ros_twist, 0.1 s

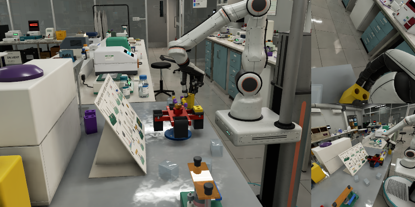R 305 -203 934, 0 0 -100, -76 -64 0, 30, tips 21 40 177, 34 92 178, 9 91 179, -14 57 94, -30 56 84. Base. Camera 652 1279 1374, -10 -94 -31, -99 11 -2

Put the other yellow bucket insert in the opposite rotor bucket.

twist: {linear: {x: 0.000, y: 0.000, z: 0.000}, angular: {x: 0.00, y: 0.00, z: 0.00}}
gripper: {position: 0.013}
thumb: {thumb_x: 0.005, thumb_y: 0.060, thumb_z: -0.021}
index: {index_x: -0.005, index_y: -0.026, index_z: -0.011}
middle: {middle_x: 0.000, middle_y: -0.024, middle_z: -0.011}
ring: {ring_x: 0.000, ring_y: 0.000, ring_z: -0.015}
little: {little_x: 0.005, little_y: 0.000, little_z: -0.016}
cmd_vel: {linear: {x: 0.000, y: 0.000}, angular: {z: 0.00}}
